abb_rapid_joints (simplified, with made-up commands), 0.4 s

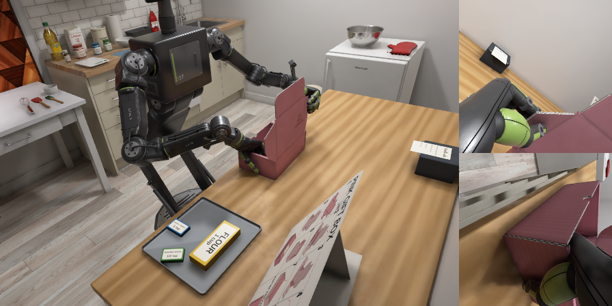R joints 35 32 -43 102 56 -65 -73, 512 -100 859, 61 -4 -79, -18 96 -19, 3, tips 17 31 124, 21 51 122, 6 47 126, -12 44 120, -27 49 109. L joints 19 44 -23 105 70 -17 64, 557 163 1021, 33 -94 -11, -95 -33 -3, 0, tips 15 -37 125, 21 -52 126, 4 -52 126, -13 -53 122, -28 -54 109. Torso joints 434. Base. Camera 1023 -828 1519, -56 62 -55, 78 63 -7
T_ROB_R: MoveAbsJ [35.1,32.4,-42.5,102.2,55.8,-64.9,-72.7], v10, fine, tool0;
T_ROB_R: g_MoveTo 3.1;
T_ROB_R: Set_thumb [16.9,31.0,123.5];
T_ROB_R: Set_index [21.2,50.7,122.5];
T_ROB_R: Set_middle [6.5,47.5,125.8];
T_ROB_R: Set_ring [-12.2,44.2,119.7];
T_ROB_R: Set_little [-27.2,48.8,109.1];
T_ROB_L: MoveAbsJ [18.8,43.7,-23.4,104.7,69.6,-17.1,63.8], v10, fine, tool0;
T_ROB_L: g_MoveTo 0.4;
T_ROB_L: Set_thumb [15.2,-36.6,124.9];
T_ROB_L: Set_index [21.4,-51.9,126.2];
T_ROB_L: Set_middle [3.6,-52.2,126.0];
T_ROB_L: Set_ring [-13.1,-53.1,121.7];
T_ROB_L: Set_little [-28.1,-53.6,109.2];
Set_torso [433.9];
Set_base [0.0,0.0,0.0];

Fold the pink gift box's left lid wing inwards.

T_ROB_R: MoveAbsJ [33.9,32.2,-43.0,101.0,54.9,-63.2,-73.6], v30, fine, tool0;
T_ROB_R: g_MoveTo 0.0;
T_ROB_R: Set_thumb [19.0,62.5,109.8];
T_ROB_R: Set_index [20.3,42.1,118.5];
T_ROB_R: Set_middle [4.9,36.9,120.2];
T_ROB_R: Set_ring [-11.8,43.7,119.9];
T_ROB_R: Set_little [-27.1,49.2,109.1];
T_ROB_L: MoveAbsJ [8.6,18.9,-6.5,116.4,25.9,-37.5,84.3], v300, fine, tool0;
T_ROB_L: g_MoveTo 0.0;
T_ROB_L: Set_thumb [19.1,-70.4,107.9];
T_ROB_L: Set_index [19.2,-32.7,116.8];
T_ROB_L: Set_middle [4.9,-42.8,120.7];
T_ROB_L: Set_ring [-11.6,-44.5,119.6];
T_ROB_L: Set_little [-27.1,-48.7,109.1];
